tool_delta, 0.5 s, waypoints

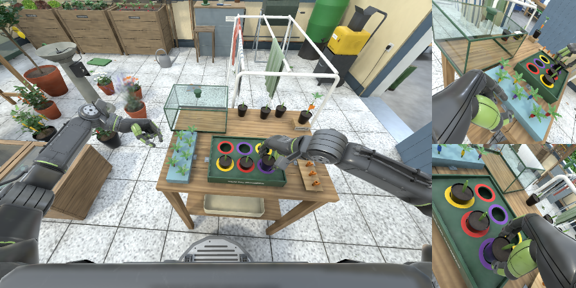R 189 475 303, 0 100 0, -44 0 90, 43, tips 15 17 124, 24 74 126, 7 75 125, -10 42 56, -22 42 51. L -227 461 376, 65 53 -54, -57 -14 -81, 10, tips 15 -29 124, 16 -64 125, 6 -43 75, -10 -40 66, -21 -39 60. Base. Head 0 52. Camera 550, 0 78 62, 100 0 0

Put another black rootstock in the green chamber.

R500500522500499500485t500509499i500496499m500495498r500500500l500500500 L499500500501500500499t500499500i500500500m500500500r499500501l500500500 B500500500 E500500
